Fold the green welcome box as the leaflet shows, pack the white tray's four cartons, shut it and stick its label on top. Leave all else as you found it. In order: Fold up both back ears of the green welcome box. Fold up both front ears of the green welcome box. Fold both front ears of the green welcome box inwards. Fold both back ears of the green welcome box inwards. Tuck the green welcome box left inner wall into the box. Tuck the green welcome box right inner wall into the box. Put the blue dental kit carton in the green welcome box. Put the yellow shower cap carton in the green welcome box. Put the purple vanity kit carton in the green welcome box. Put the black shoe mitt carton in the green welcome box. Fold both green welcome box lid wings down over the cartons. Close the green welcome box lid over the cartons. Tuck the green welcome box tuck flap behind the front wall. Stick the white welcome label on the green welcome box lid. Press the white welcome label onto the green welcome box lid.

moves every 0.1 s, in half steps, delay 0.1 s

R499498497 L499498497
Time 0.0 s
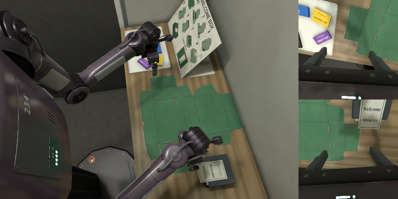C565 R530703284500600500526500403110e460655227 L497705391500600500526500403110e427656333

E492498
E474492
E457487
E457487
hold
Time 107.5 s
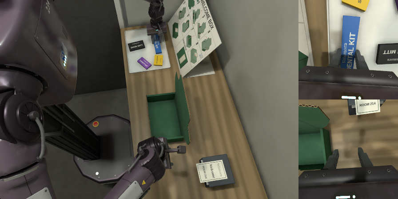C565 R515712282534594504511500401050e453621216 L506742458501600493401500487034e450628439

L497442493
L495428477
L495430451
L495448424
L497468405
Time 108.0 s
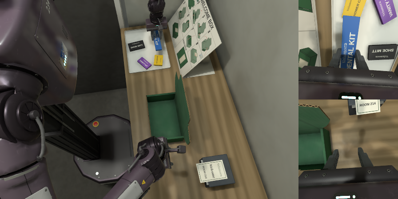C565 R515712283534594504510500401050e453621216 L505726448501600493401500487034e438623449

L499478395
L497482395500502500500
L494482396
L494480398
L494480400
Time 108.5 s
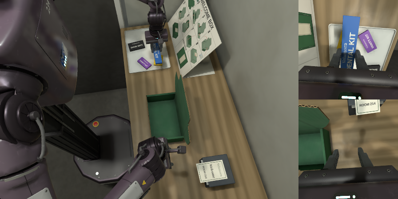C565 R516712282534594504510500401050e453622216 L504721420501600494401500487034e437626447

L496482398
L496482398
L496484396500502502500
L498488397
L498494397498502500500e544514462
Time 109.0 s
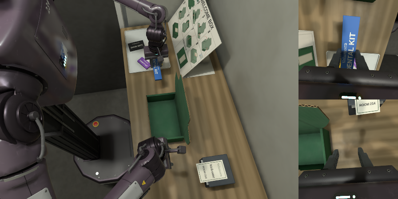C565 R515713282534594504510500401050e453622216 L504717392500600493401499488034e444633438

L498500397e548508460
L500504399e545516450
L500506399
L498504399
L498504399500502500500
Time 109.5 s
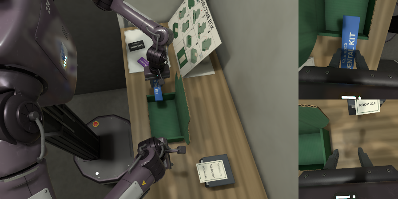C565 R515713282534594504510501401050e453621216 L504718363500600493401499489034e455638424

L500506399
L500506399
L500504403
L498504415
L499502433
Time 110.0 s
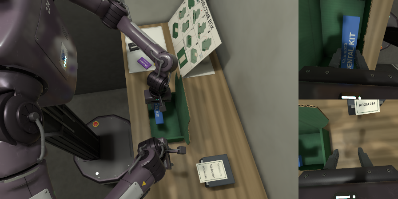C565 R516713282534594504510501401050e453621216 L504720337500600493401499490034e462641403

L499500464
hold
hold
hold
hold
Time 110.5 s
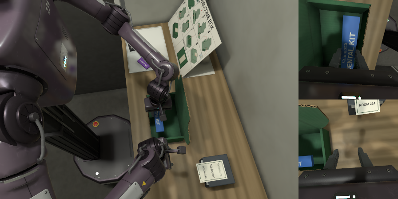C565 R515713282534594504511501401050e453622216 L504720332500600493401499490034e463641400

hold
L496500501
hold
hold
hold
L498532502
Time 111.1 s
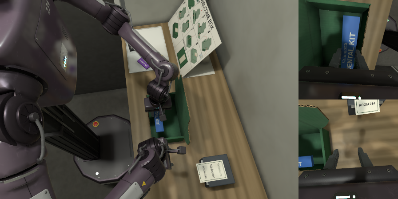C565 R515713282534594504510501401050e453621216 L504720332500600493401499490034e463641400

L498568502
L498580502500502498500
L498574502
L498560502
L498542502500500498510
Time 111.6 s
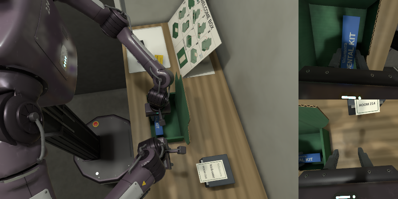C565 R516713282534594504510501401050e453621216 L504738332500600493400499491034e462643396

L498520502
hold
L498498502498500500500
hold
hold
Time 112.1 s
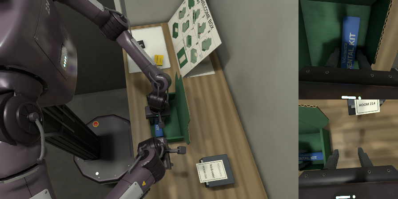C565 R515713282534594504510501401050e453621216 L504742332500600493400500491044e462643395

hold
L498472502
L498442500
L500418502
L497406506500498500537
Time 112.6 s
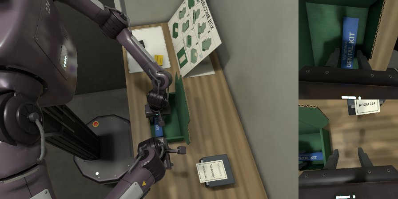C565 R516713282534594504510501401050e453621216 L504736332501600493400500491044e462643397

L499416524500490500500
L498436542498484500500
L497464564498476498500
L495486580498468498500
L494496586496464497500
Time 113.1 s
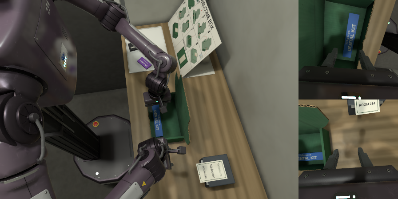C565 R516713282534594504511501401050e453621216 L504717342504600492403501476070e457643411

L496498586497466495500
L498498585497466495500
L496498582496466497500
L496498584495466495500
L496498584495466495500
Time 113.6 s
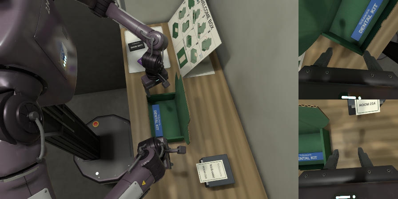C565 R515713282534594504510501401050e453621216 L504716365510599490416503446081e443641429

L496498584497466495500e458476553
L496500584497466495500e461474549
L498502583497466495500e460474543
L499506581497466495500
L501514579497466495500
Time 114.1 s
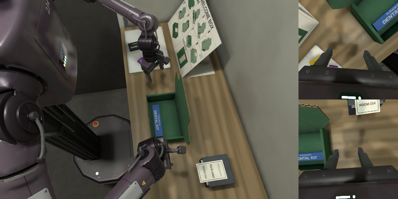C565 R515712282534594504510501401050e453621216 L504716388517598491438504421081e432634442

L503522579495466495500
L505526577495466495500
L505530576497466495500
L507532576497466495500
L506534574497466495500
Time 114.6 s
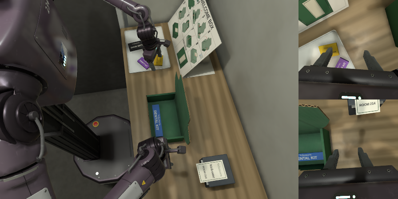C565 R515712282534594504510501401050e453621216 L505723407523597493464502407081e425630446

L506530570497468495500
L506526559498472498500
L503514535498484498500
hold
hold
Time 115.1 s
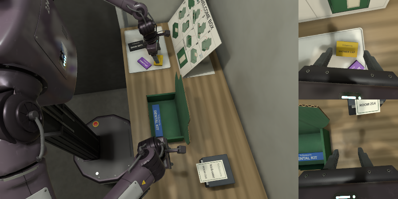C565 R515712282534594504510500401050e453621216 L507730424527596497489499401081e422630446

hold
hold
hold
hold
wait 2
L502526500
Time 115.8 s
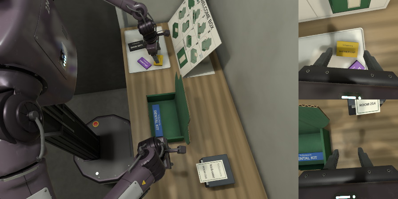C565 R515713282534594504510500401050e453621216 L507730424527596497489500401081e422630446

L504552501
L500552500502500500500
L498538500
L498520500
hold
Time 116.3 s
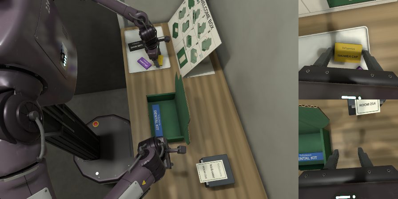C565 R516713282534594504510500401050e453621216 L508741424527596497489500401081e425635442

hold
R498500500 L498498500500500500480
hold
hold
hold
hold
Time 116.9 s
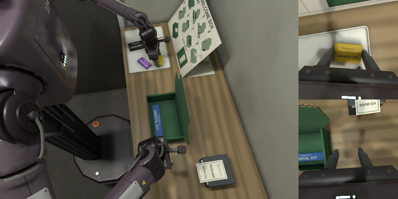C565 R516713282534594504510500401050e453622216 L508741424527596498489500401068e425635441

hold
hold
L498498500500500500493
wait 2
L498472500
L497442495
L495426477500498500500
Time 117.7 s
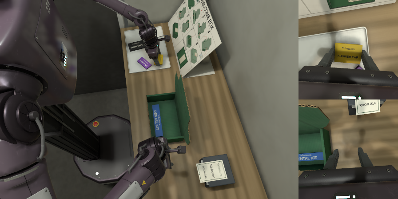C565 R516713282534594504510501401050e453622216 L508735424527596498489501401068e423633444

L491426452e492480517
L488440428500496500500e497494506
L489456410500494500500
L488464401500494500500
L490466400500494500500
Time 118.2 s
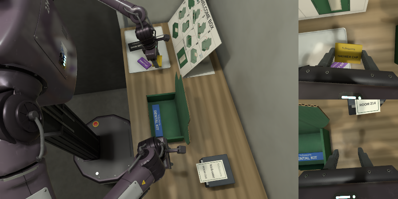C565 R515713282534594504510500401050e453622216 L505720404528596499494501400068e422633444

L496476400500494500500
L504484400500494500500
L514494399500494500500
L520502400500494500500
L523506398498494500500e546534434
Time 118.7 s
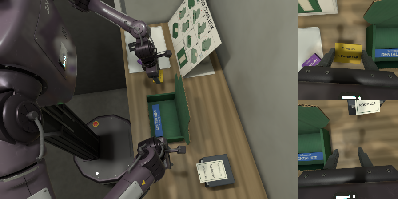C565 R515713282534594504510500401050e453622216 L508717376527596501500501400068e429645429

L524504398498496500500e550528434
L522504400500496500500e548522432
L522504400500494500500
L522504400500494498500
L522506400500494498500
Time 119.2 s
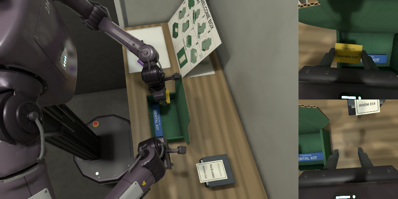C565 R516713282534594504510501401050e453621216 L514719351527596502505500400068e439650414

L522504402498494500500
L521504406498494500500
L518502418
L513502435500498498500
L507500465
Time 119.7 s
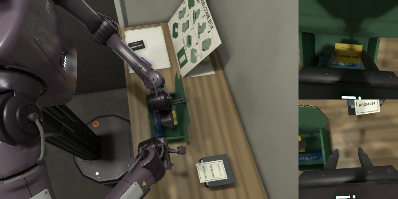C565 R516713282534594504510501401050e453622216 L520720324527596503510501400068e452649391

hold
hold
hold
hold
hold
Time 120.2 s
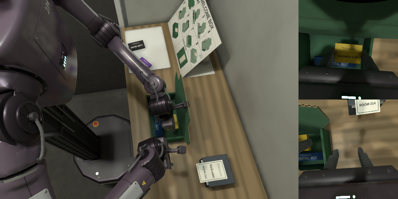C565 R515713282534594504511501401050e453622216 L521720323527596503510501400068e453649390

L498500500500498500500
L498500502
L497498504
hold
hold
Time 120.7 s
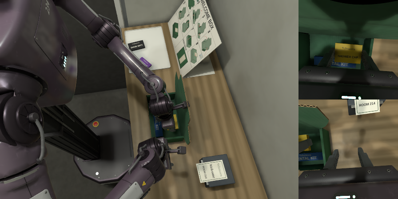C565 R516713282534594504510501401050e453622216 L521721323527596503511501401068e453649390

hold
L496532499
L496566499e520490487
L498578502e523490481
L500572502e516492474
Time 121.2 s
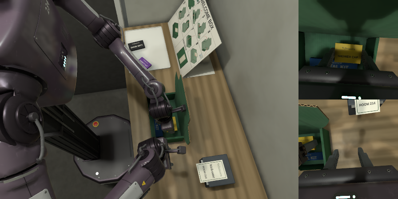C565 R515713282534594504510501401050e453622216 L520732322527596504511501401068e456647387

L497556504e510494475
L498538502498500500511
L497520504
hold
hold
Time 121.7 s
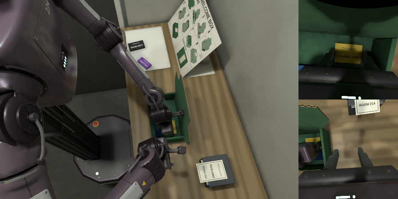C565 R515713282534594504510501401050e453622216 L521742322527596503511500401068e457647384

hold
hold
hold
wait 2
L494470501
L490442499
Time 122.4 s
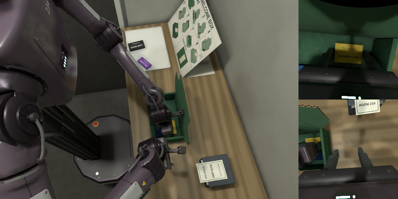C565 R516713282534594504510501401050e453622216 L520740323527596503511500401079e456647385

L488418498
L485408506500500500479
L478416529500506500500
L472438557500514500500
L468466580502520500500e460508569
